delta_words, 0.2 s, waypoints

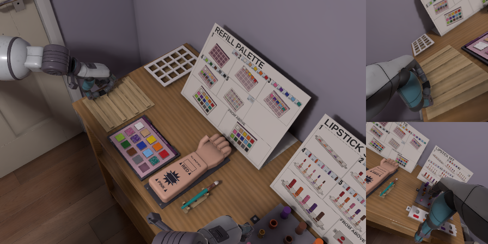R 79 902 286, 0 100 0, 83 0 55, 119, tips 21 -14 152, 30 130 154, 6 130 155. L -305 1068 918, 0 100 -1, -79 -1 -62, 10, tips 24 -35 133, 26 -78 135, 9 -54 90. Camera 1083, 0 81 59, 100 0 0

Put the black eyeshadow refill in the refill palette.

R right 0 L right 1 up 7 near 3 close 10t501497499i501503499m500500496
